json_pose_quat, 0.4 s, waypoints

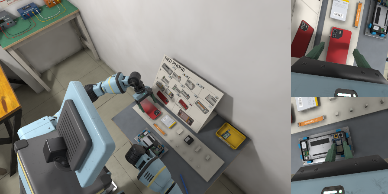R 470 -130 33, 51 -2 -86, -1 -100 2, 24. L 632 103 55, -1 -49 -87, -100 1 0, 92. Base. Camera 320 -391 1025, 29 48 -83, 75 -65 -11
{"right": {"position": [0.470, -0.130, 0.033], "rotation": [0.010, 0.964, -0.002, 0.266], "gripper": 0.024}, "left": {"position": [0.632, 0.103, 0.055], "rotation": [0.183, 0.682, -0.685, 0.179], "gripper": 0.092}, "base": [0.000, 0.000, 0.000]}

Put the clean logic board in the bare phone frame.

{"right": {"position": [0.471, -0.128, 0.041], "rotation": [0.002, 0.964, 0.011, 0.267], "gripper": 0.033}, "left": {"position": [0.632, 0.103, 0.056]}}
